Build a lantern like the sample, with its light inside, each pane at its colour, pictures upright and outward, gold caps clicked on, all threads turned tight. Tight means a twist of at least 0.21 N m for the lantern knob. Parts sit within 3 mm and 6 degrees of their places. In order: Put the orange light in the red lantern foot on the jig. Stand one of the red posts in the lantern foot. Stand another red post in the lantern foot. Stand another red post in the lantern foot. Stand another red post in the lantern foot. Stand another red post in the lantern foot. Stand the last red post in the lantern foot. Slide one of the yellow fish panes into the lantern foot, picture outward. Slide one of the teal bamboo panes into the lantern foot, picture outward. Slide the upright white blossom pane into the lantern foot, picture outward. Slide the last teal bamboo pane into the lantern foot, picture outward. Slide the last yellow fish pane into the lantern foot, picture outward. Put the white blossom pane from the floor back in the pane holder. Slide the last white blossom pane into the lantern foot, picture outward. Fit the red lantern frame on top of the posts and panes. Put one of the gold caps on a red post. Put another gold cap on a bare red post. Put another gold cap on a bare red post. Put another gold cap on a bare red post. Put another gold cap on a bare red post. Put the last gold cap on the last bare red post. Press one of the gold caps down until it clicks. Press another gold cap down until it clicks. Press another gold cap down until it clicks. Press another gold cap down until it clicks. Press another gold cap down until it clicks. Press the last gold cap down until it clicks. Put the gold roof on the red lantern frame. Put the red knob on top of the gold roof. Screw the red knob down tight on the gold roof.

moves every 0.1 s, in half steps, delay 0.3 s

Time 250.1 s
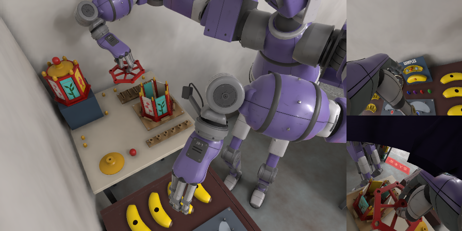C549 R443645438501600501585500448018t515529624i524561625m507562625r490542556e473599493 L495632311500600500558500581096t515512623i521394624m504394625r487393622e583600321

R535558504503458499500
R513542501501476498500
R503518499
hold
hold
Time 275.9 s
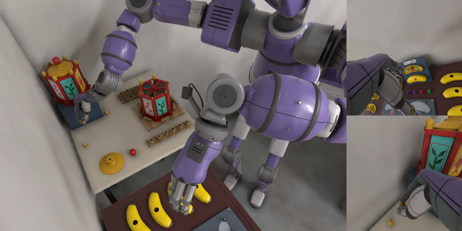C549 R393680406471584454416500554004t515532625i516557626m506545565r490542558e460602467 L495632311500600500558500581096t515512623i521394624m504394625r487393622e583600321

R582494491500434500500e572640578
R586488506499428502500e569580563
R590484514499424502500
R586486523500426500500
R583486535500426500500
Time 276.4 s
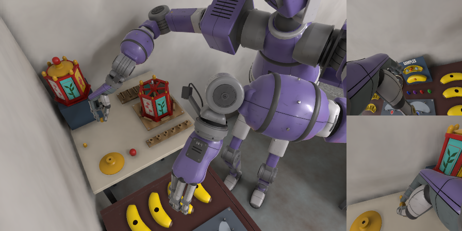C549 R415677404499584446400500501004t515532625i516557626m506545565r490542558e474631495 L494632311500600500558500581096t515512623i521394624m504394625r487393622e583600321

R584486544500424500500
R580486547498422499500
R579486548498422499500
R581486549498422499500
R577486545500432500500
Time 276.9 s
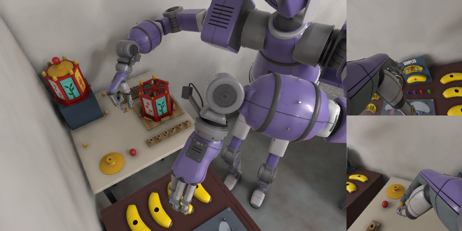C549 R439673412532585458422498438004t515532625i516557626m506545565r490542558e488638506 L495632311500600500558500581096t515512623i521394624m504394625r487393622e583600321

R564488538501450498500
R543494527502470496500
R520498515
R505500504501496498500
hold
